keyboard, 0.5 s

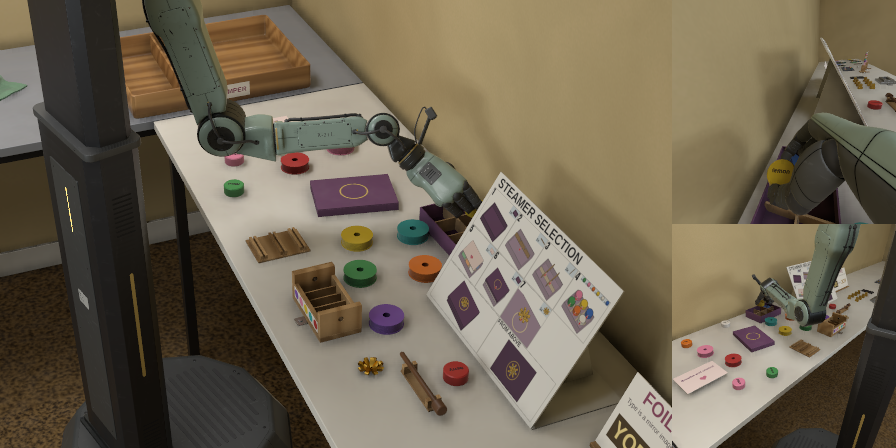R 300 1307 2042, 61 75 27, 40 0 -91, 24, tips 20 27 148, 20 86 150, 8 53 78, -13 51 69. Base. Camera 1390, 0 55 83, 100 0 0

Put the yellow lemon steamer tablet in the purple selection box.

> d1 f12 l1 x15
